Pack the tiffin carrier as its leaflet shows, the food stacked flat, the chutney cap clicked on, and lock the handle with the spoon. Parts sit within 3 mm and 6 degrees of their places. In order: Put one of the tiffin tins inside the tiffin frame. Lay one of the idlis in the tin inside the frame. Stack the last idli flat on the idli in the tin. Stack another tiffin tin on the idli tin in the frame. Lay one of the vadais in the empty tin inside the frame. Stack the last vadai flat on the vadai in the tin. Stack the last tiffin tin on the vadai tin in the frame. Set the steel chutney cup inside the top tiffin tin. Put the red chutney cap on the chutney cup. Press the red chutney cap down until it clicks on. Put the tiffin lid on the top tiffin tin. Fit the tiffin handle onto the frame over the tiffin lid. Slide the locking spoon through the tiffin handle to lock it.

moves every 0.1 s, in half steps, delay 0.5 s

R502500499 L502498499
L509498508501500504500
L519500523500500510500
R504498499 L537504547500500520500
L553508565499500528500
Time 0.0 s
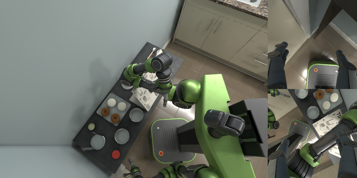C568 R528694321484599494450498586126t500425646i512574647m488574647e485710358 L480812207464593499496500600126t500575645i512426647m488426647e572805210

L569518573499500536500
L581532570498500541500
L586546556499500543500
L586558539498500541500
L577560523499500536500
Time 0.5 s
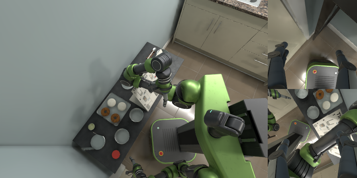C568 R528694320485599494450498586126t500425646i512574647m488574647e485710358 L485812214456590498496500600126t500575645i512426647m488426647e584805212

L564556513500500530500
L549542506499500523500
L535530504500500517500
L521518502500500510500
hold
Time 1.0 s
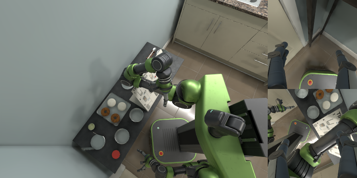C568 R529694321484599494450498586126t500425646i512574647m488574647e485710358 L501822225432573497496500600126t500575645i512426647m488426647e626791213

hold
hold
hold
R502496499 L502498499
R502490499e500492500 L502492499e500492497
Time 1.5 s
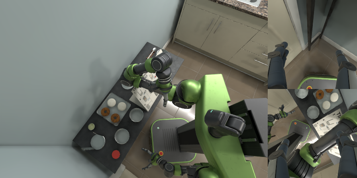C568 R529694321485599494450498586126t500425646i512574647m488574647e485710358 L508828226423564497496500600126t500575645i512426647m488426647e637782212

R502482499e500482500 L502482499e500482497
R503472498e500472500 L503470500e500470497
R504462499e500464500 L503462500e500460497
R504452499e500454500 L502452499e500452500
R503444500e500444500 L502444499e500448500
R502436499e500438500 L502436499e500446500
R502436499e500438500 L502436499e502446499
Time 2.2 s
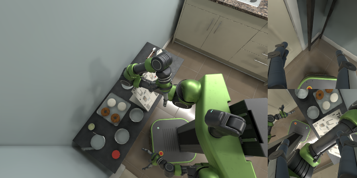C568 R528692321484599494450498586126t500425646i512574647m488574647e485707358 L508826226424564497496500600126t500575645i512426647m488426647e637780212

R503438498e500440500 L502438499e502446499
R503444498e500444500 L502444499e499448498
R503450498e500450500 L500450500e499448498
R502446499e500448500 L500446500e499446498
R502444499e500446500 L502444499e500444500
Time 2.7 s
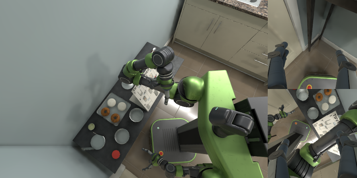C568 R528679321485599494450498586126t500425646i512574647m488574647e485695358 L508813226424564497496500600126t500575645i512426647m488426647e638769212

R503444500e500446500 L502444499e500444500
R504446499e500446500 L502446499e500446500
R504444499e500446500 L502446499e502446499
R503446498e500446500 L502446499e502446499
R503444498e500446500 L502444499e502446499
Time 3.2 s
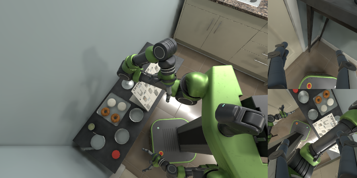C568 R528669321485599494450498586126t500425646i512574647m488574647e485684358 L508803226424564497496500600126t500575645i512426647m488426647e638757212

R503448498e500448500 L502446499e502446499
R502446499e500446500 L502446499e502446499
R502444499e500446500 L502446499e502446499
R502446499e500448500 L502448499e500446500
R504446499e500446500 L502446499e500446500
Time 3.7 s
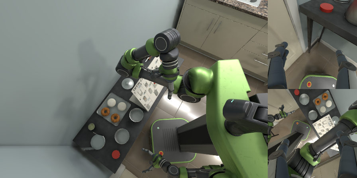C568 R528656321485599494450498586126t500425646i512574647m488574647e485672358 L508790226424564497496500600126t500575645i512426647m488426647e638746212

R504448499e500448500 L502446499e502446499
R504444499e500444500 L503444500e502446499
R503444498e500446500 L503446500e500446497
R503444498e500446500 L502446499e502446499
R503446498e500448500 L502446499e500446500
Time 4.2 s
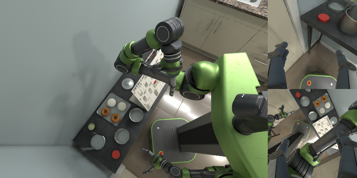C568 R528644321485599494450498586126t500425646i512574647m488574647e485660358 L508778226424564497496500600126t500575645i512426647m488426647e638734212

R502446499e500448500 L502446499e500446500
R502446499e500446500 L502444499e500446500
R503446500e500446500 L502444499e500446500
R504448499e500448500 L502448499e500446500
R504456499e500456500 L502456499e499446498
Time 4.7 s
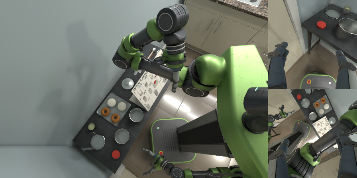C568 R528634321485599494450498586126t500425646i512574647m488574647e485648358 L508768226424564497496500600126t500575645i512426647m488426647e638722212

R503464498e500466500 L502466499e499456498
R503476498 L502476499e500470500
R503486498
hold
hold
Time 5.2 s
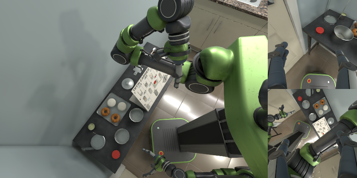C568 R528622321485599494450498586126t500425646i512574647m488574647e485637358 L508756226424564497496500600126t500575645i512426647m488426647e637711212

hold
B500500497
L504498499 B502501487
B505501471
B509501454
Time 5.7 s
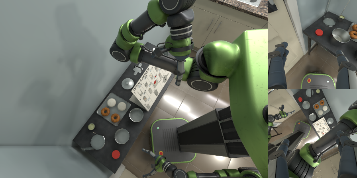C568 R528619321485599494450498586126t500425646i512574647m488574647e485634358 L508753226424564497496500600126t500575645i512426647m488426647e637707212

B511502440
B512502432
B512502430
B511502434
B510502441
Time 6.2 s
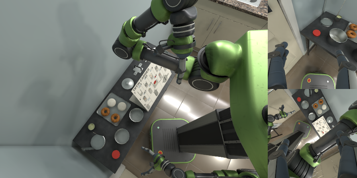C568 R531618324484599495456497590126t500425646i512574647m488574647e490634365 L504752232423564503503500600126t500575645i512426647m488426647e632707209

B508501454
B505501470
hold
hold
hold
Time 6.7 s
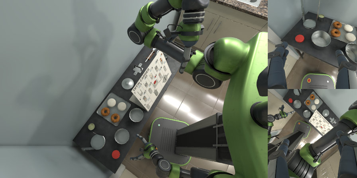C568 R540618337483599499479498598126t500425646i512574647m488574647e510634386 L492753254426564520527500596126t500575645i512426647m488426647e611707200

L501498498
hold
hold
hold
hold
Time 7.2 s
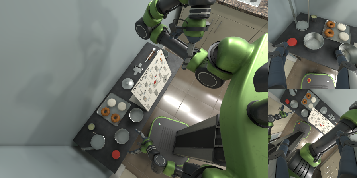C568 R543618339483599500484498599126t500425646i512574647m488574647e515634390 L491753258427564524532500595126t500575645i512426647m488426647e606707199

hold
R512498508497498493500 Lt500496500i500504500m500504500
R520496520494496487500 Lt500492503i500506502m500506502
R534492539486492477500 Lt500497500i500503500m500503500
R546488554483490470500 Lt500493502i500506502m500506502
